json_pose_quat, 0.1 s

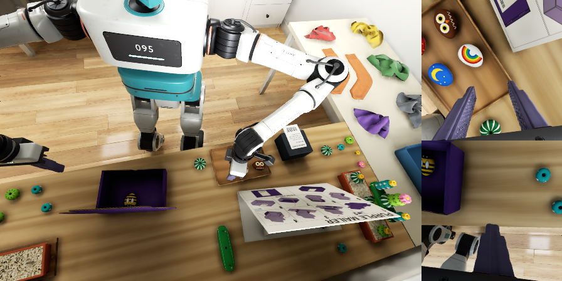R 435 -290 131, -2 17 -98, 9 -98 -18, 0. L 383 314 92, 4 2 -100, 99 -15 3, 56. Base. Camera 589 163 819, -41 8 -91, -5 99 11
{"right": {"position": [0.435, -0.290, 0.131], "rotation": [0.088, -0.995, -0.048, 0.007], "gripper": 0.000}, "left": {"position": [0.383, 0.314, 0.092], "rotation": [0.005, 0.759, 0.651, 0.021], "gripper": 0.056}, "base": [0.000, 0.000, 0.000]}

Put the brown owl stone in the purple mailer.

{"left": {"position": [0.364, 0.371, 0.089], "rotation": [0.000, 0.707, 0.707, 0.012]}}
